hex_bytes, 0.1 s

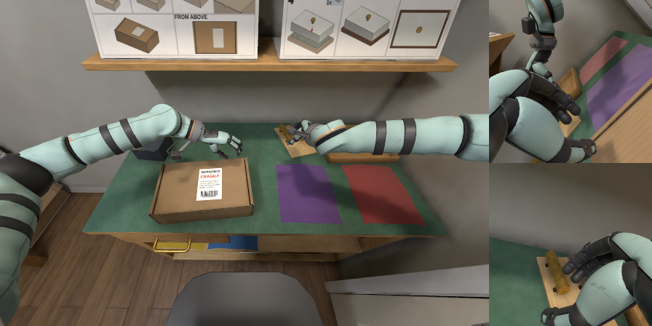R 168 401 433, -37 87 32, 40 -16 90, 41, tips 13 13 104, 18 66 105, 3 66 105. L -41 393 341, 39 92 2, -92 39 -3, 29, tips 12 -19 104, 18 -60 105, 3 -60 105. Base. Head 0 43. Camera 537, 0 79 62, 100 0 0

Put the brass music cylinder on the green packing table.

7EE86582D7B38138B27DB800800800800800800800800800800800800800800800A48800800800800800800800800800800800800800800
